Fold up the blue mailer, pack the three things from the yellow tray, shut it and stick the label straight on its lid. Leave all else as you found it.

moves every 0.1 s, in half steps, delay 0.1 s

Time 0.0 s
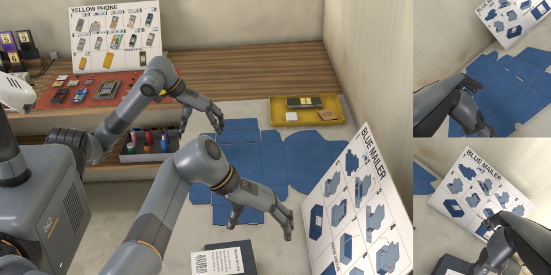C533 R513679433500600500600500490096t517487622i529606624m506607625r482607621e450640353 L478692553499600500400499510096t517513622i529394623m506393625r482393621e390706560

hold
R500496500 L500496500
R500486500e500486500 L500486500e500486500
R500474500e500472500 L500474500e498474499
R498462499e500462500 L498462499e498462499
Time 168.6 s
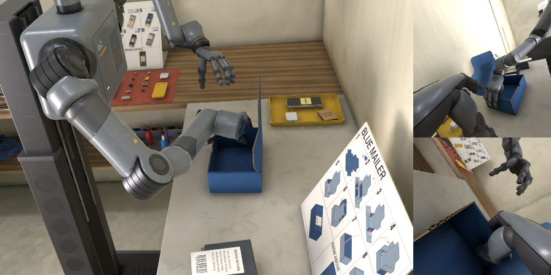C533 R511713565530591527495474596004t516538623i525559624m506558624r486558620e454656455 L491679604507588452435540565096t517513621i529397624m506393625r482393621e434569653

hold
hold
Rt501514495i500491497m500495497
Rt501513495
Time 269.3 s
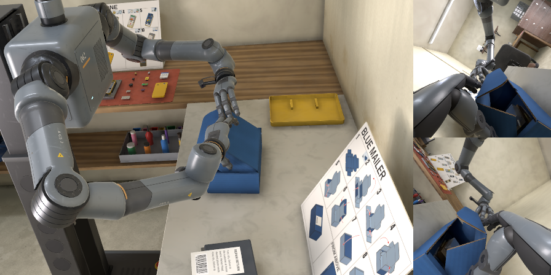C533 R498686519538576553496444583096t517487622i529603624m506607625r482607621e418641420 L502687558527576441519556581096t517513622i529392623m506393624r482393621e420660649

Li500496498
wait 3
Ri500499500
Ri500497501
Ri500496501
Ri499495501
Ri499494502 Li500497498
Ri499495502 Li500497498
Ri499494502
R500502500498500500500i499494501
Li500498499
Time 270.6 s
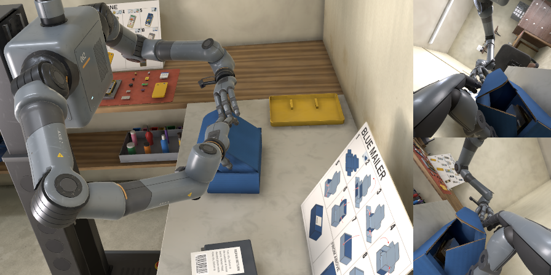C533 R498686519538576553496444583096t517487622i528599625m506607625r482607621e419641420 L502687558527576441519556581096t517513622i529393623m506393624r482393621e420660649

Ri500495501 Li500501500
Ri499494502
Ri499494502
Ri500496501
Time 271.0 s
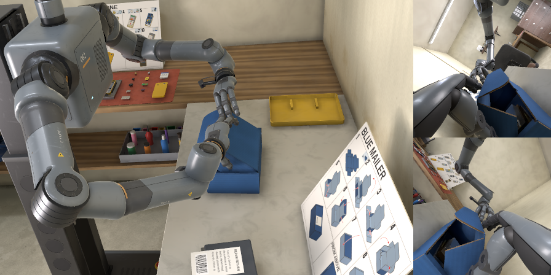C533 R498686519538576553496444583096t517487622i528596626m506607625r482607621e419641420 L502687558527576441519556581096t517513622i529397624m506393624r482393621e420660649

Ri500498500
Ri500500499
Ri500501499
Ri500499500
Ri500498501
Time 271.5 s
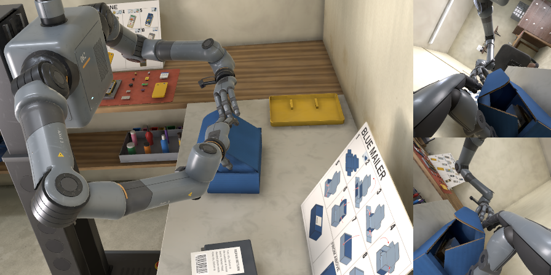C533 R498686519538576553497444583096t517487622i528597626m506607625r482607621e419641420 L502687558527576441519556581096t517513622i529398625m506393624r482393621e420660649

Ri500497501
hold
Ri500499500
Ri500501500
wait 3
L500500500
Ri500501499
hold
Ri500501500
Ri500501500
hold
Ri500499500
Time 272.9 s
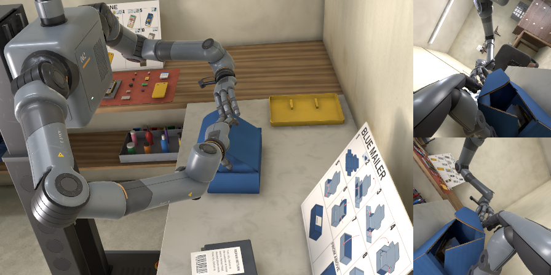C533 R498686519538576553496444583096t517487622i528598626m506607625r482607621e419640420 L502687558527576441519556581096t517513622i529398625m506393624r482393621e420660649

Ri500498501
Ri500497501
Ri500499500
Ri500500499
Ri500501499
Ri500501500
hold
Ri500499500
Ri500498500
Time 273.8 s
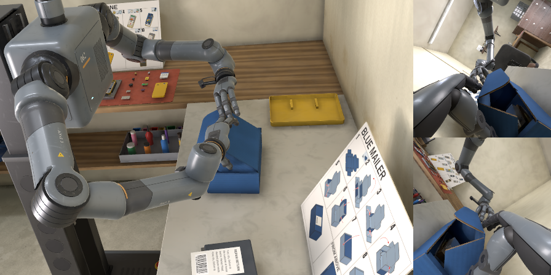C533 R498686519538576553496444583096t517487622i528598625m506607625r482607621e419640420 L502687558527576441519556581096t517513622i529398625m506393624r482393621e420660649

hold
Ri500498501
Ri500498501
Ri500497501
hold
Ri500497501
hold
Ri500498500
Ri500499500
Ri500500499
hold
Ri500501500
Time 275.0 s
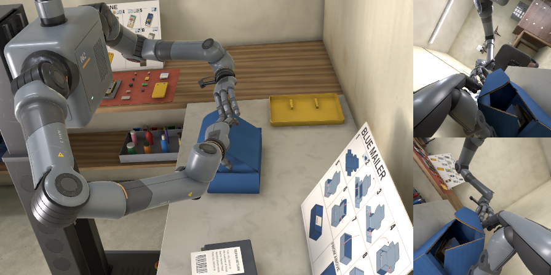C533 R498686519538576553496444583096t517487622i528597625m506607625r482607621e419640420 L502687558527576441519556581096t517513622i529398625m506393624r482393621e420660649

Ri500500501
Ri500499501
Ri500498500
Ri500499500
hold
Ri500499500
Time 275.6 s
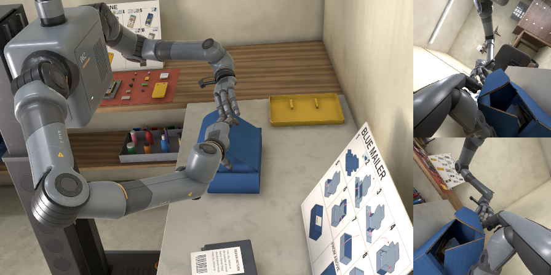C533 R498686519538576553496444583096t517487622i528597626m506607625r482607621e419640420 L502687558527576441519556581096t517513622i529398625m506393624r482393621e420660649

Ri500499500
hold
Ri500501500
hold
hold
Ri500499500
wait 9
Ri500499500
hold
hold
hold
Ri500498501
hold
hold
Ri500498500
hold
hold
Ri500499500
hold
hold
hold
hold
Ri500498501
hold
hold
hold
hold
Ri500499500
hold
Ri500500499
Ri500499500
Ri500501500
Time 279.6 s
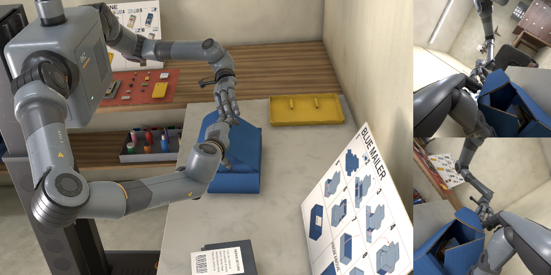C533 R498686519538576553496444583096t517487622i528597625m506607625r482607621e419640420 L502687558527576441519556581096t517513622i529398625m506393624r482393621e420660649

Ri500500501 L500498500
Ri500499500 L507486514500504500500
L516472529500510500500
Ri500500499 L528480524502518504500
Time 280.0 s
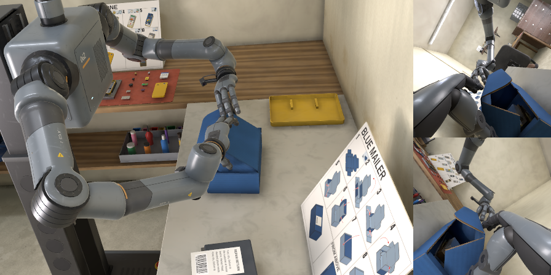C533 R498686519538576553496444583096t517487622i528597626m506607625r482607621e419640420 L504684561525576440522556580096t517513622i529398625m506393624r482393621e422659649

Ri500499500 L538500505505528508500
Ri500498501 L543510491505534510500
L545512489505534510500
L543510491505534510500
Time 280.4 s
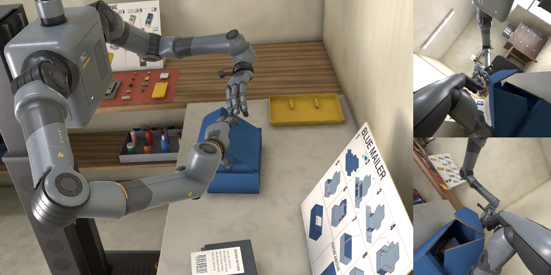C533 R498686519538576553496444583096t517487622i528597626m506607625r482607621e419640420 L511685561509578438534556576096t517513622i529398625m506393624r482393621e435659643

Ri500499500 L541510491505534510500
Ri500501499 L543510491505534510500
L543512489505532510500
R494500498500502500500 L532516470505524508500
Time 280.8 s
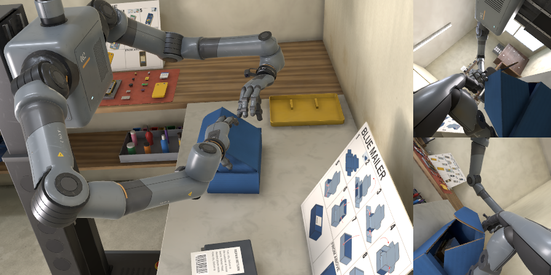C533 R498686520538576553497444583096t517487622i528597625m506607625r482607621e419640420 L519687559487579441549557566096t517513622i529398625m506393624r482393621e455654629

R486500499 L518524446502516504500
R482498499500504500500 L501530440
R486496499i500498501 L488530443
R492498497500502500500 L481528457500500498500e495512490
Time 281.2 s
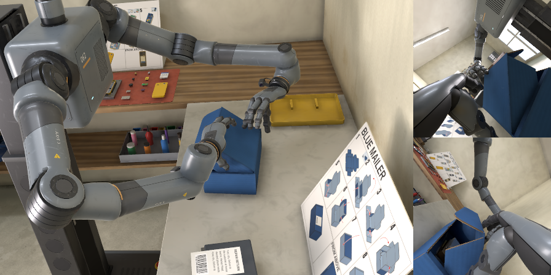C533 R495686519539576552499444583096t517487622i528598625m506607625r482607621e416640419 L521692548478580443554558561096t517513622i529398625m506393624r482393621e466650613

R496496496i500497501 L477524468
R483486491 L483516483500500500500
R465472487
R448476500498506502500
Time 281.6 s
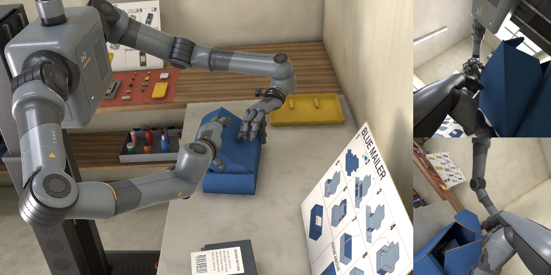C533 R492684518539576552499444583096t517487622i528596626m506607625r482607621e414639418 L518697542478580443554558561096t517513622i529398625m506393624r482393621e464653612

R435490519494514506500
R426500536491518509500i501506499
R425506542489520509500i501510498 Li501495498
R429512547489520509500 Li501494498
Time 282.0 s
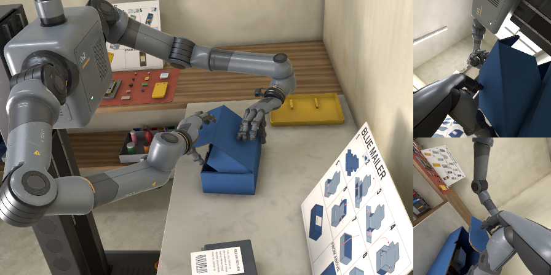C533 R478682522540581543511449585096t517487622i528600625m506607625r482607621e406633415 L517696542478580443554558561096t517513622i529398625m506393624r482393621e464653612

R440514553491518509500i500504499
R465520563494512506500 Li501495498
R491526573
R504520554
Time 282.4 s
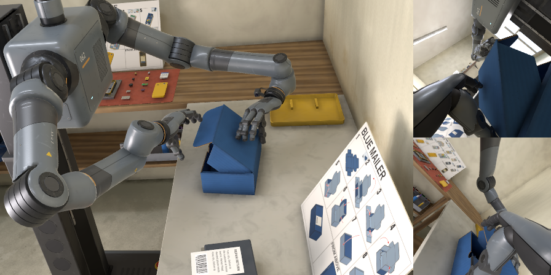C533 R468687534540585534523454586096t517487622i529605624m506607625r482607621e410635416 L517696542479580443554558561096t517513622i529393623m506393624r482393621e464653612

R504508522
Li500499499
hold
hold
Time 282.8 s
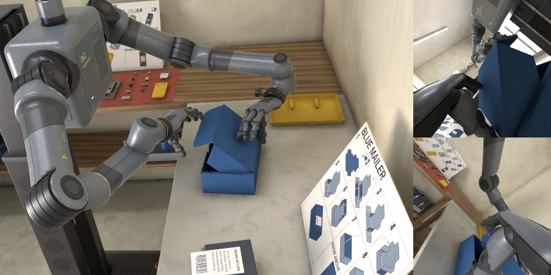C533 R468688539540585534523455586096t517487622i529606624m506607625r482607621e417641420 L517696542479580443554558561096t517513622i529394624m506393624r482393621e464653612

hold
L502502500
R502502500 L502504500
hold
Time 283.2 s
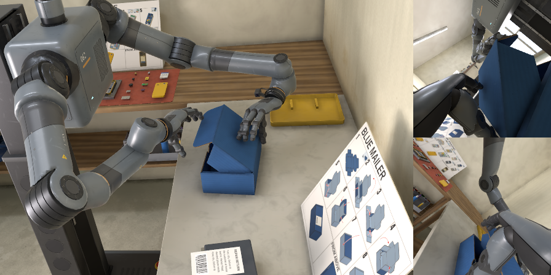C533 R469689539540585534523455586096t517487622i529606624m506607625r482607621e417641420 L518697542478579443554558561096t517513622i529395624m506393624r482393621e464653611

Li500496498
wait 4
Li500496498
hold
hold
R502502500
R510516499
R518530499
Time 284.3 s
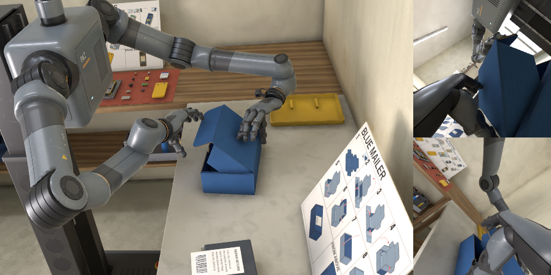C533 R469689539540585534523455586096t517487622i529606624m506607625r482607621e417642420 L518697542478580443554558561096t517513622i529394624m506393624r482393621e464653611

R522534496
R524532496 Li501495497
R528528496
R530522498
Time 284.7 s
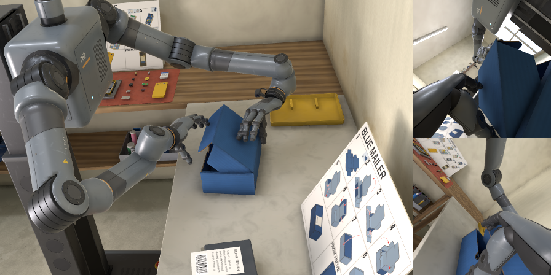C533 R474696538540585534523454586096t517487622i529606624m506607625r482608621e416646422 L518697542478580443554558561096t517513622i529394623m506393624r482393621e464653611

R520514496 Li501495497
R508508499r500499501 L500500500502502498500i501495497
R496514500 L494504498505506490500i501495497
R488526501r500498501 L490508499509510481500i501495497
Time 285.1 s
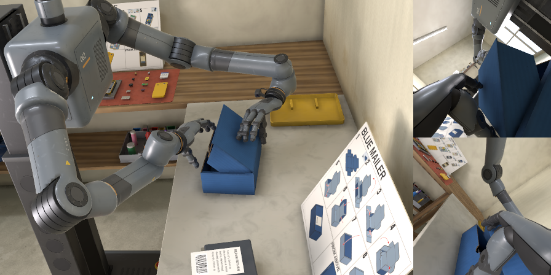C533 R477698538540585535522454586096t517487622i529606624m506607625r482608621e417647423 L518697542479580444555557561096t517513622i529393623m506393624r482393621e465653611

R484532501 L490510499510512477500
R486526501 L490512497512512477500
R492516501 L492512499511510481500
R494504500 L494510500507508485500
